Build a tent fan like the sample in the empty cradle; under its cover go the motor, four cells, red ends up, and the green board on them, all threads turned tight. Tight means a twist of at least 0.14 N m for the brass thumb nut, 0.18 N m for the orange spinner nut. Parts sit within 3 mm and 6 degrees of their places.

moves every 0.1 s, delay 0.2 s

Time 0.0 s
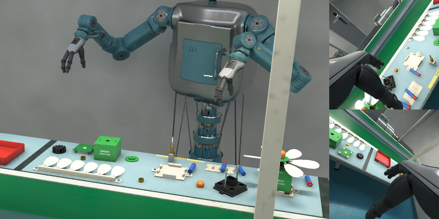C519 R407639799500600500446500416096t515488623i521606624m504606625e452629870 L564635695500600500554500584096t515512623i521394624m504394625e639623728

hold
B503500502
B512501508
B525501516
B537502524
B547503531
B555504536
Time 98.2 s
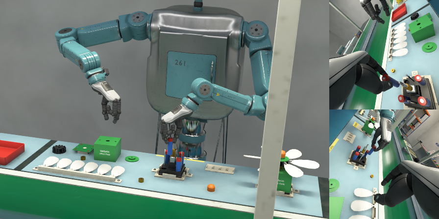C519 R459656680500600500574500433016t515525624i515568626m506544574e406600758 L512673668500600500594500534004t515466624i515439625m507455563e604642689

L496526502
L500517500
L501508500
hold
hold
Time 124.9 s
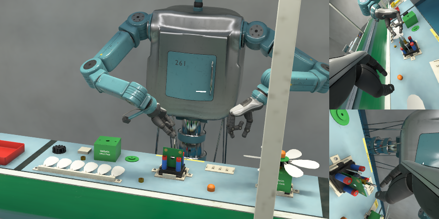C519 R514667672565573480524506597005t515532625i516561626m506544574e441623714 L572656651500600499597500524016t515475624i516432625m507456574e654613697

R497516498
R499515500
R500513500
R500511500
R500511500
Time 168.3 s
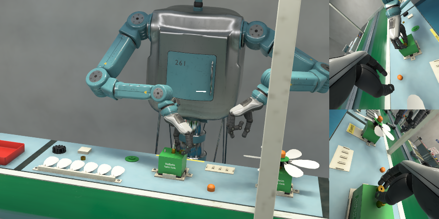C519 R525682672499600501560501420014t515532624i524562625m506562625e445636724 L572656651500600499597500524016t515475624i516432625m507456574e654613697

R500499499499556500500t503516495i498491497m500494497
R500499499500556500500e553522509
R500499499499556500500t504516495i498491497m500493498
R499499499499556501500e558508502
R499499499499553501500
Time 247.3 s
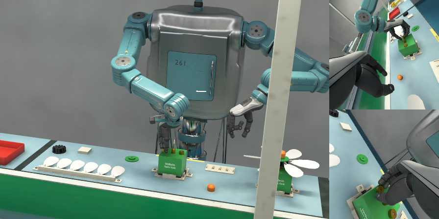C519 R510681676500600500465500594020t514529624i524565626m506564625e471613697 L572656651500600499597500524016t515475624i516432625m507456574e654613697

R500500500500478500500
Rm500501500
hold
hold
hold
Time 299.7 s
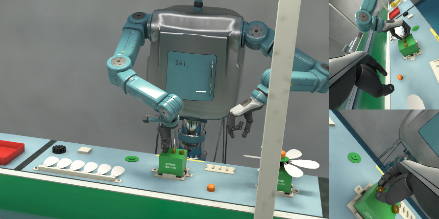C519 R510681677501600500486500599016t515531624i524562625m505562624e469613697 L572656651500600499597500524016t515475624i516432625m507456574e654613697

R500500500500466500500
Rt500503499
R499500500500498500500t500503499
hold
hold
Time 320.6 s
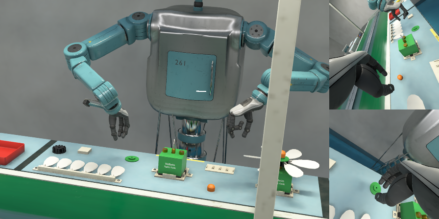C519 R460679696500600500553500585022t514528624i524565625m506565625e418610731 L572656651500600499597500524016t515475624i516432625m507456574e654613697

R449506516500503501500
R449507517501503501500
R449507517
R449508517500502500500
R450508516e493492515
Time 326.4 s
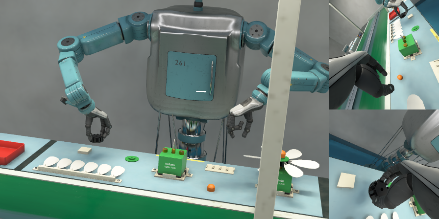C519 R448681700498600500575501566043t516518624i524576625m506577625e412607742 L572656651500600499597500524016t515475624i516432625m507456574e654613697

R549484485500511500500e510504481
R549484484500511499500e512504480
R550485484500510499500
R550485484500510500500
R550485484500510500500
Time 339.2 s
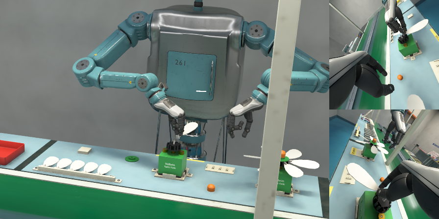C519 R522668680523597506569488429000t515538624i516554626m506544567e430626728 L572656651500600499597500524016t515475624i516432625m507456574e654613697

hold
R499502500499502496500
R498504501499503493500
R498504501499503495500
R499504500
R500504500
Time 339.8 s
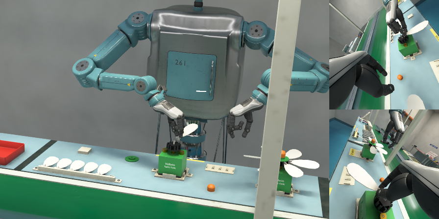C519 R522669680529596504566483427000t515538624i516554626m506543568e429627732 L572656651500600499597500524016t515475624i516432625m507456574e654613697

R500505500
R499504500
R499502500
R499501500500499502500
R500501500500498506500
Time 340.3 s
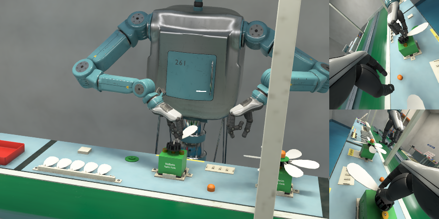C519 R522671679529596503566482427000t515538624i516554626m506543568e429628733 L572656651500600499597500524016t515475624i516432625m507456574e654613697

R503501500500498511500
R505502500501497514500
R506503500501497515500
R505504500500498515500
R504505500499499512500
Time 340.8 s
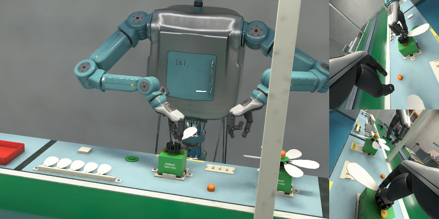C519 R522672680513599506570495429000t515538624i516554626m506543568e434627725 L572656651500600499597500524016t515475624i516432625m507456574e654613697

R503506500499499510500
R502506500498499507500
R501505501497500504500
hold
hold
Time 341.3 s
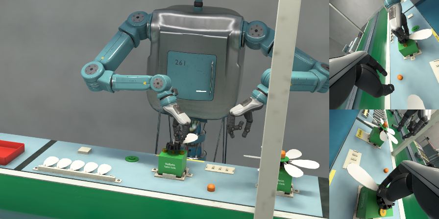C519 R523675680495600504572507431000t516538624i516554626m506543568e440628720 L572656651500600499597500524016t515475624i516432625m507456574e654613697

hold
hold
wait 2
R499501499
hold
R500501500
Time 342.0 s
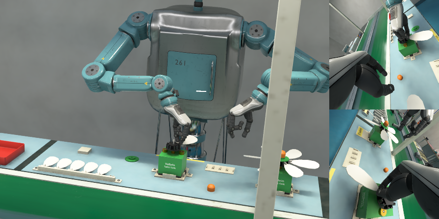C519 R523675680494600503571506430000t516538624i516554626m506543568e440628720 L572656651500600499597500524016t515475624i516432625m507456574e654613697

hold
hold
hold
Rt500502499i500498499
Rt501500500i500499500
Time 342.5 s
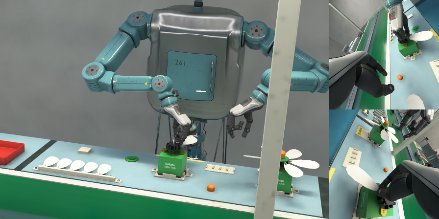C519 R523675680494600503571506430000t516538624i516554626m506543568e440628720 L572656651500600499597500524016t515475624i516432625m507456574e654613697

Rt500499500i500501500
Rt500498500i500502500
Rt500497500i500502500
Rt500497500i499507501
Rt500495500i498514500m500500502
Rt499494500i498515499m500500504
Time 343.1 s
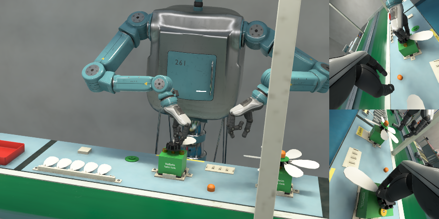C519 R523675680494600503571506430000t516535624i517553626m506543568e440628720 L572656651500600499597500524016t515475624i516432625m507456574e654613697

Rt499497500i499509499m500500505
Rt500501500i500499499m500500502
Rm500500502
Rt500502500m500500502
Ri500498500
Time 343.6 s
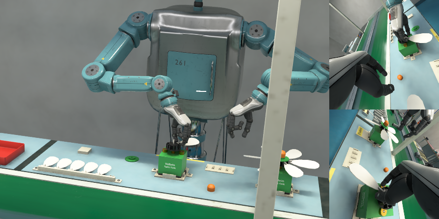C519 R523676680494600503571506430007t515531624i515564626m507543572e440628720 L572656651500600499597500524016t515475624i516432625m507456574e654613697

hold
R500495500
R500486500
R497480499
R492479499
R483483499500503500500
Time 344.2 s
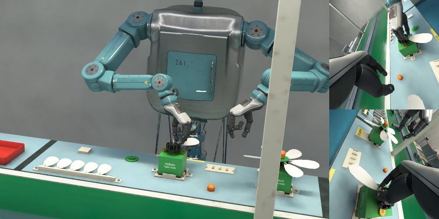C519 R523672680494600503571506430005t515532625i515561626m507543574e439626719 L572656651500600499597500524016t515475624i516432625m507456574e654613697

R470488497500509499500e476489511
R459494496500516498500
R450499495499523497500
R447503496499528497500
R448505496499530497500
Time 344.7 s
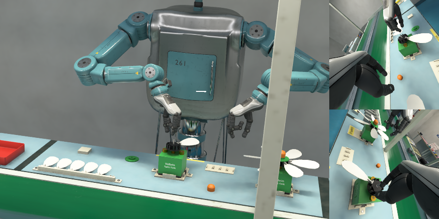C519 R509665679497600503559505419005t515532625i515561626m507543574e427622728 L572656651500600499597500524016t515475624i516432625m507456574e654613697

R450506496498531497500
R453506496497532497500
R455507497497532497500
R456507497497532498500e490497522
R457507497496532498500
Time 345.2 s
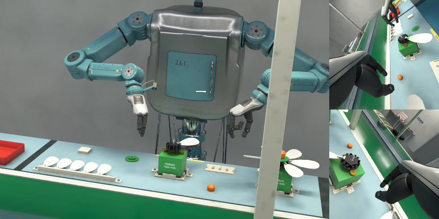C519 R483668678504600499507499400005t515532625i515561626m507543574e418621746 L572656651500600499597500524016t515475624i516432625m507456574e654613697

R458507497496532499500
R459508497496532499500
R460508497496531500500
R461509497496531500500
R461509497496532500500e504507501
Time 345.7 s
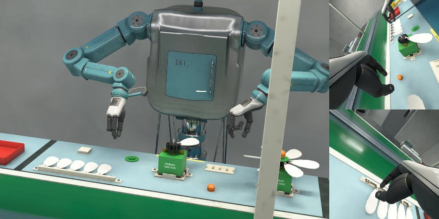C519 R460672677504599489451493413005t515532625i515561626m507543574e416622754 L572656651500600499597500524016t515475624i516432625m507456574e654613697

R460509497496532501500e505507498
R459509496496532502500e506508497
R458510497496532502500
R457511496496532502500
R455512496497531503500
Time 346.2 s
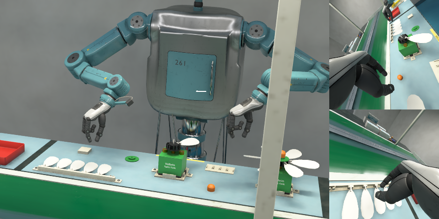C519 R439676676495598482412487455005t515532625i515561626m507543574e419626754 L572656651500600499597500524016t515475624i516432625m507456574e654613697

R453513495497531503500
R452513495497530503500e510507485
R451515495498528503500e510505483
R454515495498523503500e509504484
R461515496499515502500e507502488
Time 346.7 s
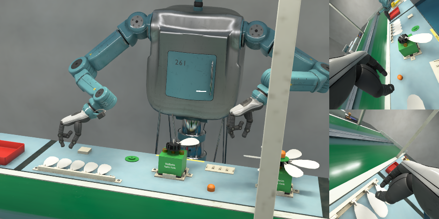C519 R413683675481597484402482509005t515532625i515561626m507543574e424630747 L572656651500600499597500524016t515475624i516432625m507456574e654613697

R472515497499507502500e504501493
R485516498
R494513500
R499506500500500500500
hold
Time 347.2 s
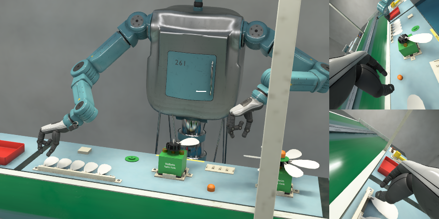C519 R398691674475596487406479528005t515532625i515561626m507543574e426632744 L572656651500600499597500524016t515475624i516432625m507456574e654613697

hold
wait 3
R500499500
hold
hold
hold
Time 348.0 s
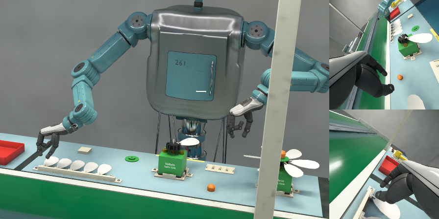C519 R398692674475596487406479528005t515532625i515561626m507543574e427632743 L572656651500600499597500524016t515475624i516432625m507456574e654613697

R501510500t500502500i500498500
R501520500t500506498i501494498m500500498
R501524500t500501500i500498500m499500500
R500520500t500504499i500496499m500500499
R500512501t501504499i501496499m500500497
Rt500499500i500501500m500500501
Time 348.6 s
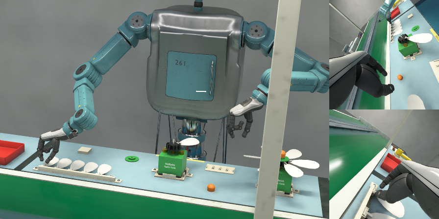C519 R398699674475596487406479528000t515535624i516558625m506543573e430635742 L572656651500600499597500524016t515475624i516432625m507456574e654613697

R500500500t500502500i500498500m500501500
Rt500501500i500499500m500500498
Rt500501500
Rt500501500m500500497
Ri500499500m500500498
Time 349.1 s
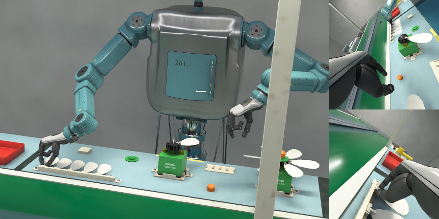C519 R398701674475596487406479528000t515538624i516555625m506544571e431635742 L572656651500600499597500524016t515475624i516432625m507456574e654613697

hold
R500499500t500502500m500500499
Ri500498500
R500498500
R500496500t500502499i500497499
R500492500t500503499
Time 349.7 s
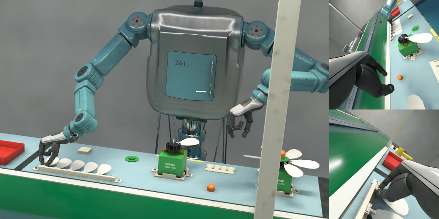C519 R398701674475596487406479528000t515538624i516555625m506544569e430635742 L572656651500600499597500524016t515475624i516432625m507456574e654613697

R500488500
R500483500
R503481500
R510481499
R521481499501495499500e493495503
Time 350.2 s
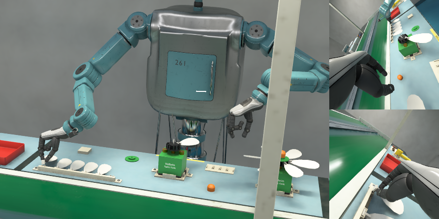C519 R399694674475596487406479528000t515539624i516554625m506544569e428633744 L572656651500600499597500524016t515475624i516432625m507456574e654613697

R533481500502486498500e491494508
R543482501504478498500e490494512
R547484501505472498500t500502500i500498500m500500499e490493512
R547485500505469498500t500499501i500501501m500500506e489492510
R545487499506468498500t500502501i500498501
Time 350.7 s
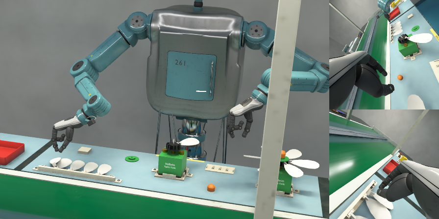C519 R417684673482597485402481500000t515540623i517553625m506544568e424630748 L572656651500600499597500524016t515475624i516432625m507456574e654613697

R543488499506468498500t500503500i500497500
R541488499506468499500m500500501
R537489500505470499500t501508497i501492497m500500497
R522494500503481500500t501505498i501495498
Ri501496499m500500497
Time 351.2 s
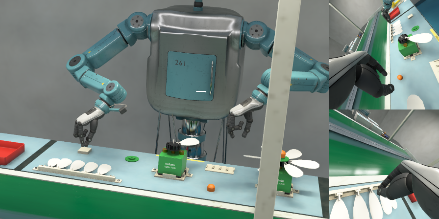C519 R439678672492599488418486445000t515541624i517552626m506544573e420626751 L572656651500600499597500524016t515475624i516432625m507456574e654613697

R500500499m500500497
Rm500500497
R500500500500500500500t500504499
hold
hold
